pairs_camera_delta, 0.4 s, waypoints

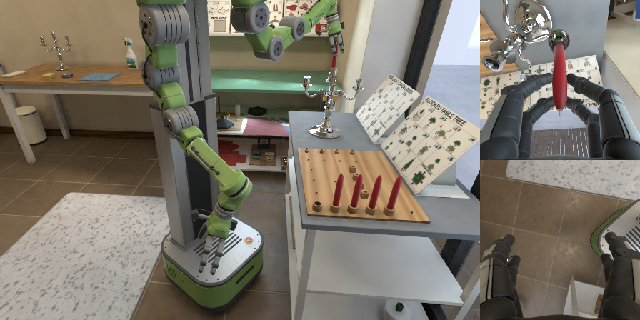R -106 290 914, -37 86 34, -14 -42 90, 126, tips 18 -74 147, 18 74 147, -18 74 147, -18 -74 147. L 517 -565 1507, 32 88 35, 34 -45 82, 16, tips 19 15 146, 18 -17 146, -18 -6 143, -18 7 143. Base. Camera 1379, -1 -87 -49

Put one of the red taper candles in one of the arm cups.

R: position x=+0 y=+1 z=+0 thumb thumb_x=+0 thumb_y=+0 thumb_z=+0 index index_x=+0 index_y=+0 index_z=+0 middle middle_x=+0 middle_y=+0 middle_z=+0 ring ring_x=+0 ring_y=+0 ring_z=+0 | L: position x=+0 y=+1 z=+1 grip=-14 thumb thumb_x=+0 thumb_y=-10 thumb_z=-4 index index_x=+0 index_y=+11 index_z=-4 middle middle_x=+0 middle_y=+4 middle_z=-1 ring ring_x=+0 ring_y=-4 ring_z=-1 | base forward=+0 left=+0 turn_left=+0.0
